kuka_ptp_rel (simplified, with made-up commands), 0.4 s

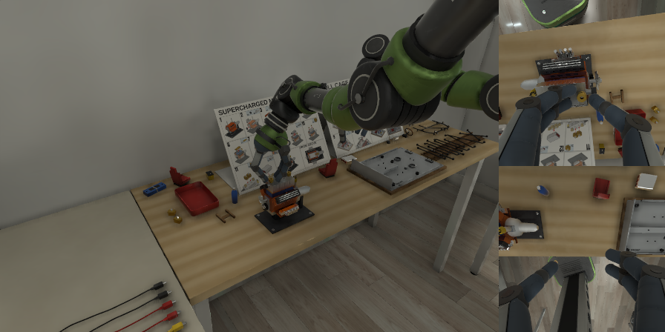R joints 18 -3 104 41 -102 94, 444 -268 1011, 0 0 -100, -24 -97 0, 65, tips 0 -42 145, 12 40 146, -12 40 146. L joints -34 27 53 -40 -83 -82, 564 -21 943, 0 -1 -100, 52 85 -1, 19, tips 0 18 145, 12 -16 147, -12 -21 148. Torso joints 837. Base. Camera 114 616 1421, 55 -67 -50, -78 -63 -3

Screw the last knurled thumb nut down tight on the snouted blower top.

R: PTP_REL {A1 0.06, A2 -0.20, A3 0.30, A4 0.03, A5 -0.06, A6 -0.02}
R: GRIP(65.4)
L: PTP_REL {A1 2.76, A2 8.83, A3 -15.23, A4 16.78, A5 -11.95, A6 38.61}
L: GRIP(16.5)
